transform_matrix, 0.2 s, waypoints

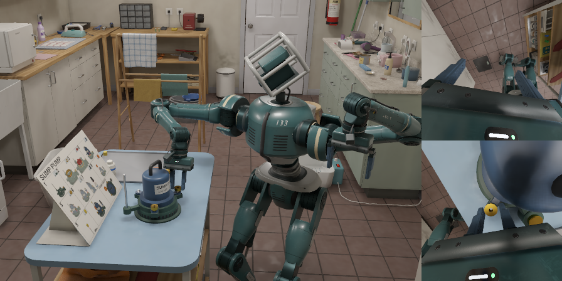R 401 -235 82, 19 8 -98, 38 -93 0, 33. L 331 402 319, 0 0 -100, 0 -100 0, 110. Base. Camera 1560 784 924, -74 -55 -39, -59 80 0
right matrix: 0.908 0.376 0.186 0.401 0.368 -0.926 0.077 -0.235 0.201 -0.002 -0.980 0.082; gripper: 0.033
left matrix: 1.000 0.000 -0.005 0.331 0.000 -1.000 -0.003 0.402 -0.005 0.003 -1.000 0.319; gripper: 0.110
base: 0.000 0.000 0.000

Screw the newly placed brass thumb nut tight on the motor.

right matrix: 0.941 0.279 0.193 0.401 0.273 -0.960 0.057 -0.235 0.201 -0.001 -0.980 0.082
left matrix: 1.000 0.000 -0.005 0.331 0.000 -1.000 -0.002 0.402 -0.005 0.002 -1.000 0.319
